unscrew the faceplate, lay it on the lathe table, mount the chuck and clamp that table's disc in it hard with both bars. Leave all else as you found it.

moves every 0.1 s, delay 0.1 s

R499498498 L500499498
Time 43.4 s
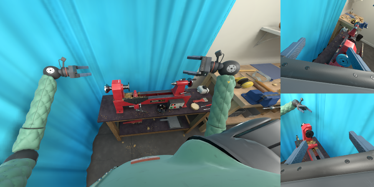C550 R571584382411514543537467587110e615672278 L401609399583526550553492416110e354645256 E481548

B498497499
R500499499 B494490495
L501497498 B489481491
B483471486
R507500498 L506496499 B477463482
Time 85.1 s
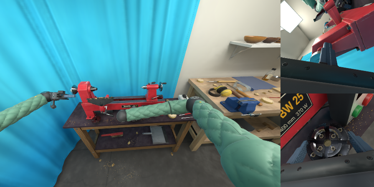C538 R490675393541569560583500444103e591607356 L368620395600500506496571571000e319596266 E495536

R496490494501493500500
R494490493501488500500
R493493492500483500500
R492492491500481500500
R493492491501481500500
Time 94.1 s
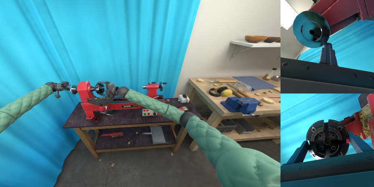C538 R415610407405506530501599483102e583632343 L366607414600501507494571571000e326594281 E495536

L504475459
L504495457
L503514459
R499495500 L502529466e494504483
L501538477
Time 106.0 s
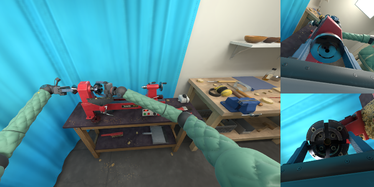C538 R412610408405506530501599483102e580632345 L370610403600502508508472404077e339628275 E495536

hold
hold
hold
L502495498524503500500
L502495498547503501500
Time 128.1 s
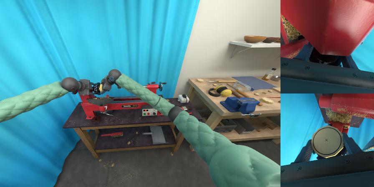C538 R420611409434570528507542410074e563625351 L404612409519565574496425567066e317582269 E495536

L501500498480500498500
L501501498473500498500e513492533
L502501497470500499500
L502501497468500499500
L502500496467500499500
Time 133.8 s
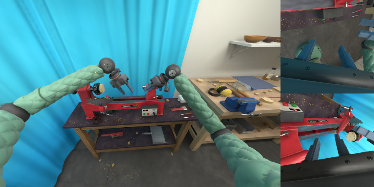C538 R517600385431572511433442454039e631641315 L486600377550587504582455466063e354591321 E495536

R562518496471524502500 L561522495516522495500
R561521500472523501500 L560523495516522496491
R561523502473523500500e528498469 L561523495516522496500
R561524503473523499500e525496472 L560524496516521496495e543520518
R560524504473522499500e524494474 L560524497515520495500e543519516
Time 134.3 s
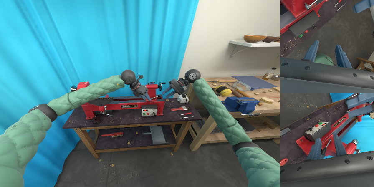C538 R550611385432574502428434520032e649639296 L519614376558581506555466424040e375602332 E495536

R558523504474522499500e522491477 L557525499514517495495
R558524503474522499500e521490478 L556529501513515496500
R559525504474522499500e519490481 L555533505511512496497
R557526507476521498500e515490486 L552535509509509496500
R553529511479518498500e509492493 L549536511508507496500
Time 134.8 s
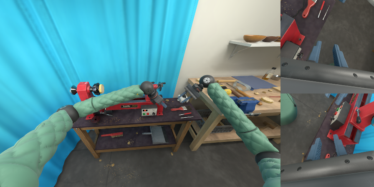C538 R582625388432573493447459574032e661634283 L550630377565575506528483406032e397613339 E495536

R551533515481516498500 L549537512508506495500
R547537518483513498500 L549538513508506495500
R543539521487511497500 L547537513507505496500
R540540523489509497500 L544536512506504497500
R537540522490508497500 L540534511506503497500
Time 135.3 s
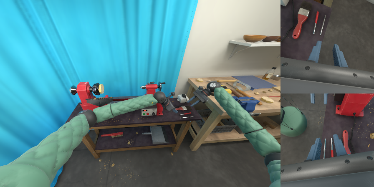C538 R608646399433573487469488594032e662631284 L577651384572569508515495401032e421624339 E495536

R529539517492507498500 L533532512504502498500
R520538512495505498500 L526530512502501499500
R511535507497503498500 L520526511501500499500
R503526503 L513520508
R499516500 L507513505
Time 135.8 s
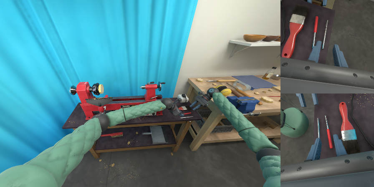C538 R620667406433573484478501598032e657634287 L593668390574567509512500401032e436630337 E495536

hold
R499499499 L500499499
hold
hold
hold
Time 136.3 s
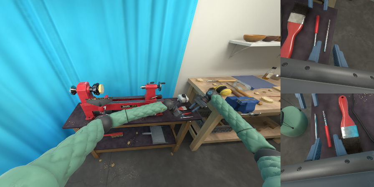C538 R620670406433573485478500598032e657634287 L594670391574567509512500401032e437630336 E495536

hold
R498498499 L498498500
L497498500
R498498499
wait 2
R495503498500500500497 L506504499500500500495
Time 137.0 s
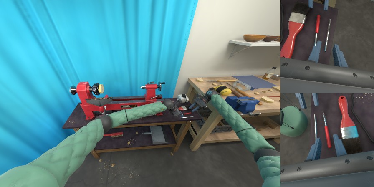C538 R620670407433573485478500598032e657634288 L594670392574567509512500401032e437630336 E495536

R489508496500500500493 L512511500500499500491
R484513494 L514514500
R482514494 L512512500501499500500
R484514494 L510509500
R487511496 L508508500500499500500
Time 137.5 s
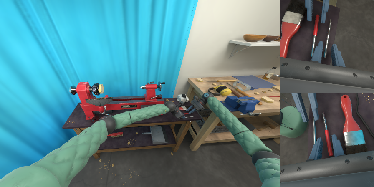C538 R612677404433573485478501598025e655639286 L600677393573567510513500401023e444632335 E495536

R490508497 L508507500
R493505498 L506506500
R497502498 L503502500
hold
hold
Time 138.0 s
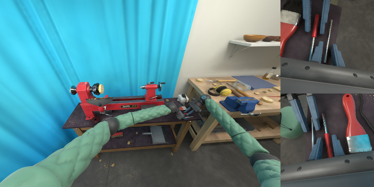C538 R610680404433573485478500598025e654640285 L603680393573567510514500401023e448633334 E495536

R499499499500501500474 L501500499500500500477
hold
R500499499500500500500
R500499498 L500500499
hold
hold
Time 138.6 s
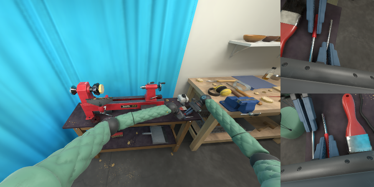C538 R610680404433573485479500598010e654640285 L604680393573567510514500401006e448633334 E495536

R501493499 L498494498
R503485498 L496486498
R506472497501499500500 L492475497
R507462494502498500500 L485468494499499499500
R506450488506494501500 L474461488496497499500
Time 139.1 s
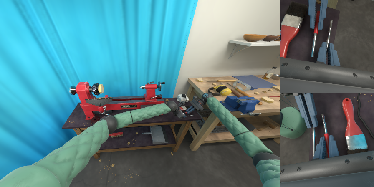C538 R612670403433573485477499597010e657637284 L600672392573567511515499401006e442630336 E495536

R502443481510490501500 L465457483494495498500
R496439479512487501500 L460457481492494498500
R489438479514484502500e520473497 L458457480491493498500
R477443482515482503500e515475503 L458458480490493498500
R467447486516482503500 L457458481490493498500
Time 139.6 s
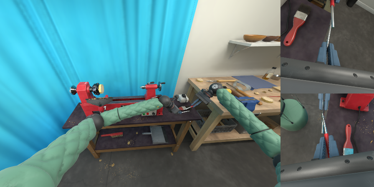C538 R608640393435575486454476586010e668624279 L580649383574566510527485405006e420628337 E495536

R456452489516481502500 L454459483488492498500
R450456490516480502500 L452460486487490498500
R448459491516480502500e488500526 L450462489485489498500
R449459491516481503500e493490526 L449464491483488497500
R449459491516481503500e489493529 L448465493482487497500
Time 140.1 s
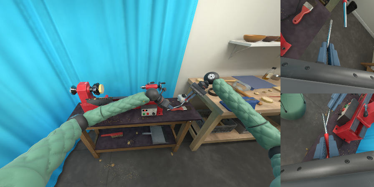C538 R581615387438577486428450549010e666621289 L552627375576565508544458421006e397625332 E495536

R449459491516481502500e480502534 L448465494482486497500
R447460492517481502500e474506538 L446465495482486497500
R445460494517481503500e480492539 L446465495481486497500
R443465497516480503500e477489542 L446465495481486497500
R443469501515481502500 L447466495482486498500
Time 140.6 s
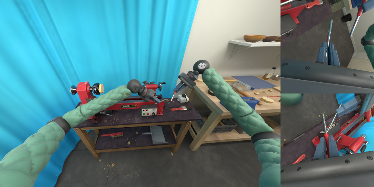C538 R555596385439578487421439508010e656618308 L526610373577563507557435450006e376621324 E495536

R440475506515481502500 L447467495482487498500
R438479510515481502500 L447466496481486497500
R437482513514481501500e457489546 L446467499480486497500e463484482
R439484513514482501500e461482543 L446469503480486497500
R439484514515482501500e455487541 L445470508479485498500
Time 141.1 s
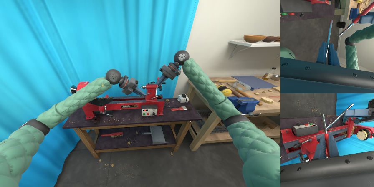C538 R522586390442580487428441464010e634614332 L498594372579561505562422492006e355612313 E495536

R439485513514482502500 L446473512478485498500
R439485514514482502500 L446475517477485497500
R438485514514482501500 L446477519477485497500
R439485514514483501500 L447478520477485498500
R439484514514483502500 L447477521477485498500
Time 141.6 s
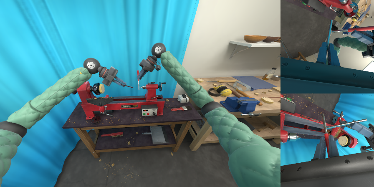C538 R489579398444582488448454428010e607608351 L469581381581559502553426542006e342602302 E495536

R440485514514482502500 L448477521477484498500
R441485514514482501500 L448477520477484498500
R440487515514483501500 L448478520477485499500
R441490515513484501500 L449479520477485499500
R441492515512484501500 L448481518477485498500
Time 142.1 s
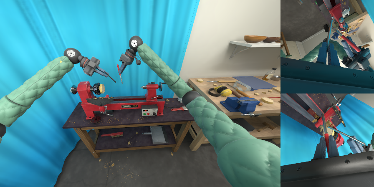C538 R456572406446584490477474406010e578597362 L440570393583556500532453582006e333592296 E495536

R440493516511484501500 L445484516476485498500
R441495515511485501500 L443490513476486498500
R444496514510486501500 L443495510477486499500
R447499511509488501500 L446500509479487499500
R454501508507492501500 L454506508482490499500
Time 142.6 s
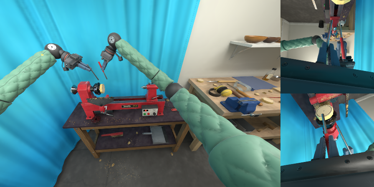C538 R424571413448585491505492400010e551585365 L409566400585552499506493600006e327584288 E495536

R462506503504495501500 L469516508487493499500
R469509499502497501500 L484523508493496500500
R478509497 L496523507497498500500
R484507496e481498497 L501517505
R492503497 L502508502
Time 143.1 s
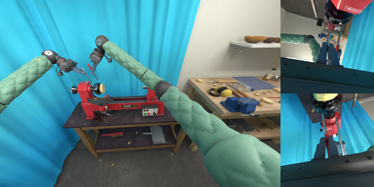C538 R408575413448585491511496401010e538583364 L400577404586551498498507600006e327586286 E495536

hold
hold
hold
hold
hold
R502498499 L502498499
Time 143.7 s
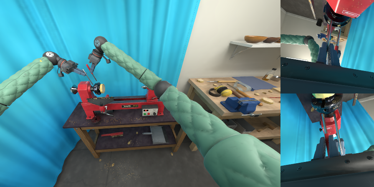C538 R407576413448585491511496401010e537582364 L400577404586551498498506600006e327586287 E495536

R503498498 L504498499
R504498498
hold
hold
hold
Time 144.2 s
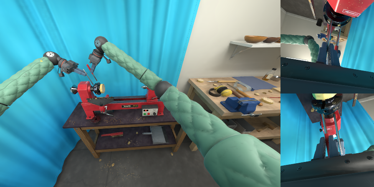C538 R407576413448585491511496401010e538583364 L400577404586551498498506600006e327586287 E495536

R500503494502500500500 L500503500
R499507490504501500500 L500507502499500501500
R500508492 L501508502
R501504496 L502504501
R502503497 L501502501
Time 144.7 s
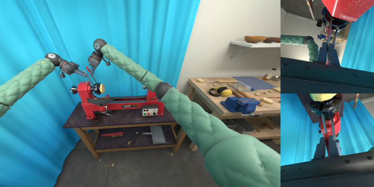C538 R407579410448585495510500400010e539586363 L400581405586552498498507600006e328587287 E495536

R501502497 L500501501
R500500497 L500500501
R500499497 L499500501
R500499497 L499500502501500501500
R500499497499500501500 L500499501502499502500
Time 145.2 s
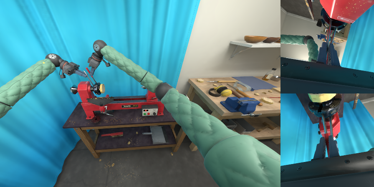C538 R406580409448586495510500400010e539586363 L399581407586551497499508600006e328588288 E495536

R502498500494501504500 L505498496507498507500
R506497504489502509500 L509498491512497511500
R509498506488503511500 L511497488515496513500
R509498507488503511500 L511497487515496513500
R509499507488503510500 L511498488514497512500
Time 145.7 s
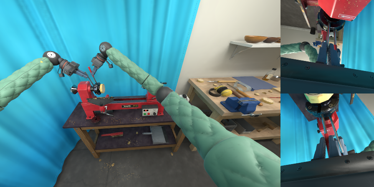C538 R409580412437576484507485401010e541594362 L403581402575565513494487599006e323584281 E495536

R508500506489503509500 L510499489513497511500
R508501505492502507500 L509500491510498508500
R506500504495501505500 L506500494505499504500
R504499502 L504500497
R502499499500500499500
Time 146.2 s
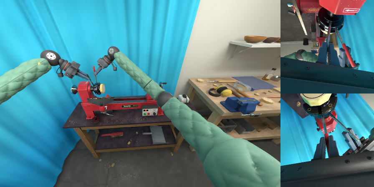C538 R412581415428565476507472404010e542601360 L406582399565572525493473596006e320582276 E495536

R501499498
hold
R502498499501500500500
hold
L502499499
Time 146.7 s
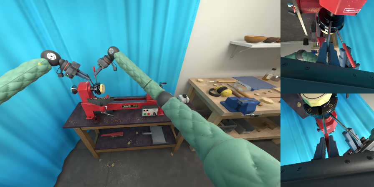C538 R412581415429566477506473404010e543601360 L407582399565572525494473596006e320582276 E495536

R501502498 L502501500
R501506496 L501504501
R502506497 L501504501
R502503497 L501502501499500499500
R501499494504500500500 L502499503496500499500
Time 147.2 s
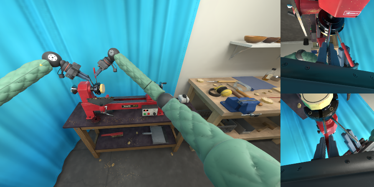C538 R412584414429566477506473404010e543603359 L406585400566571524494474596006e321583277 E495536

R501496491509500500500 L502497506492500500500
R501495489511500501500 L503496509490500500500
R501496488510499501500 L502496510491500499500
R500496487509498501500 L502497510493499499500
R500496485508497501500 L501497511494497500500
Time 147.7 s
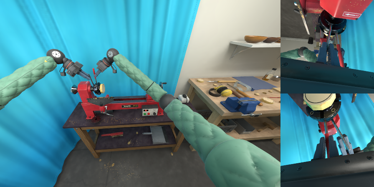C538 R412584412428568490504490401010e548605359 L407584402567574509496491600006e325582285 E495536

R499496484506497500500 L502498511496497500500
R499497484504496500500 L502498511498496499500
hold
R497496483
hold
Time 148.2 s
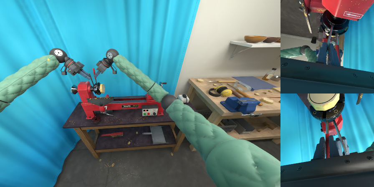C538 R412584412428569496502497400011e550605359 L407584403567574503497498600006e327582288 E495536

hold
R497496489494495501500 L500498506507495501500
R498496494488495501500 L500498501513495501500
R498497498486496500500 L499498497515496501500
R498497502488498500500 L498498494513497501500
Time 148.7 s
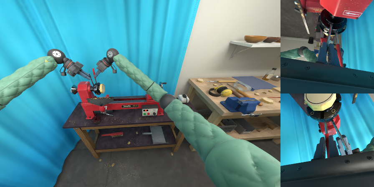C538 R411584412429568485505484401010e546604359 L407584402567573515495485599006e323582283 E495536

R500493503 L499496494508499500500
R502488503497500501500 L500492496503500500500
R503481503 L502483495
R504477504500500500500e492481505 L502476494
R511475504 L502472492
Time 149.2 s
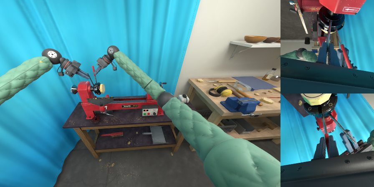C538 R412578414429567480506477403010e544599361 L407579400566572521494478597006e322580279 E495536

R523477504 L505471490501501500500
R540479502497502500500 L519470488505505501500
R554481498495505499500 L537472486509511502500
R562489491491509498500 L553480486513516504500
R565498485488511496500 L561490487516519504500
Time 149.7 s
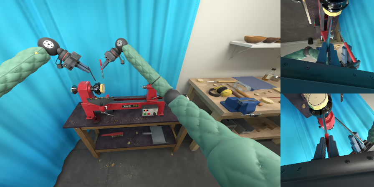C538 R434568415428567481498471404010e560600362 L421565394566572520509466594006e324578285 E495536

R565502482487512496500e549517492 L563500486518520504500
R564504480487512496500 L560507484519521504500
R564505479487513496500 L558514481519522504500
R564507479485513496500 L557519481519522503500
R565510480484514495500 L557522480520522503500
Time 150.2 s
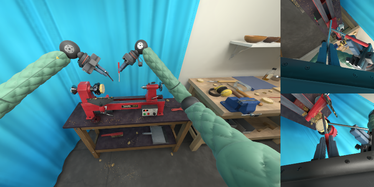C538 R468571405429568482473450418010e589610355 L452571386568571518546439565006e332586297 E495536

R565512481484515495500 L556524480520522504500
R565514481484517495500 L557525480521522504500
R565515481483517496500 L557525480521522504500
R565515481483517496500 L556525481520522504500
R564515481483517495500 L555525482520522504500
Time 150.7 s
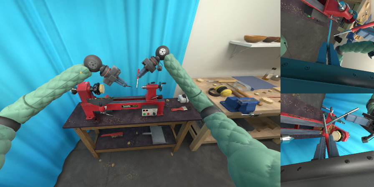C538 R502579396429569483447433448010e618618341 L482585376570570516568428515006e344597309 E495536

R564515480483516495500 L556527485519521503500
R563515481483516496500 L555528490518519503500
R565516481483517496500 L556531494518518503500
R564516481483517495500 L554530497517517503500
R562518484483517495500 L553531500516516502500e540517521
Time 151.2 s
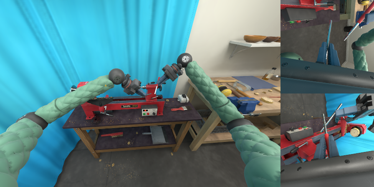C538 R536588387430570484431429490010e647618318 L512602372571569514569436466006e363607322 E495536

R561521487483517495500 L553532502516516502500e541516520
R560526492483518495500 L552533503516515502500e543516519
R558531497483518495500 L552532503515515502500e544515518
R554535503483517496500 L551531503515515502500e544513516
R553538506483518496500 L552532503516515502500e546511515
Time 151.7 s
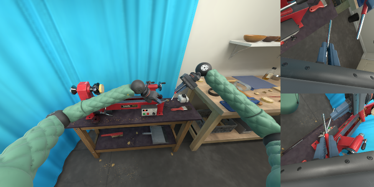C538 R568604385431570484429439536010e668613294 L540620375572569513556455431006e385615332 E495536

R552539507484518495500 L552532504516515501500e546510514
R551538507484518495500 L551531504515515501500
R551538508484518495500 L550532506514514502500
R551539508484518495500 L549534509513512502500
R551541508483518495500 L548536513512511501500
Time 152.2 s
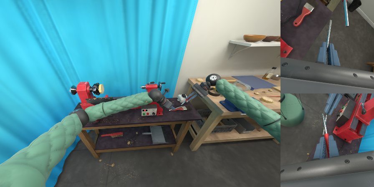C538 R596626390432572485444462573010e677606280 L569639378572568512535478409006e408619339 E495536

R547544510483518496500 L546537516510510501500
R536548514484518496500 L543536519509508501500
R525553518485518495500 L541537519508507500500
R512557520486516495500 L538537518508507500500
R501553520489513496500 L533534516507506500500
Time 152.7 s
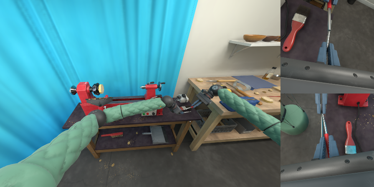C538 R614654398432572486470491595010e674612281 L592660388573568510519495402006e432623340 E495536

R493549516493509497500 L527533513505504500500
R490540510496505498500 L519531509503502500500
R489530505 L512524504
R491520501500501500500 L506518501
R495509499 L502508500
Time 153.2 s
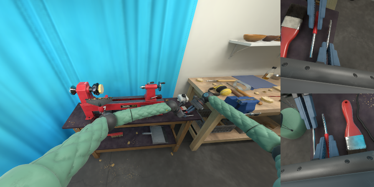C538 R610675403433573486479500598010e666622286 L603676392573567511514500401006e446628337 E495536

R498501499
hold
L498499499
hold
hold
R498498499 L498498499
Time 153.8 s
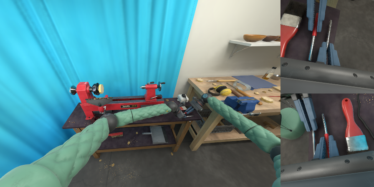C538 R610676404433573486479500598010e666622286 L603677393573567511514500401006e446628337 E495536

R497497499 L497498499
hold
L498498498
hold
hold
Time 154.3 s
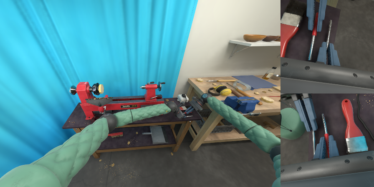C538 R609676404433573486479499598010e666622286 L602677393573567511514500401006e445628337 E495536

R500503499 L501500499
R500507499500500499500 L502502500
R499507499 L501503500
R499504499 L499503500
L499501499
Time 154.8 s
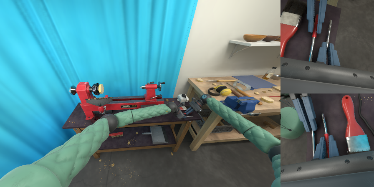C538 R609679404433573486479500598010e665623286 L603679393573567511514500401006e446629337 E495536

R500500499500500500515 L499499498500500500515
R500499499
hold
hold
R500497499
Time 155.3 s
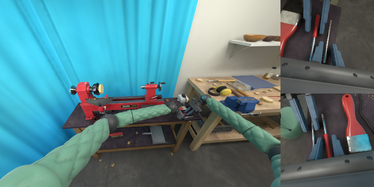C538 R609680404433573486479500598025e665624286 L603679393573568510514500401021e447629337 E495536

R501492499 L498493499
R503485500 L495486498
R506476500 L492476498
R508468501500500500525 L489469498500500500529
R509460501e504486508 L488461497
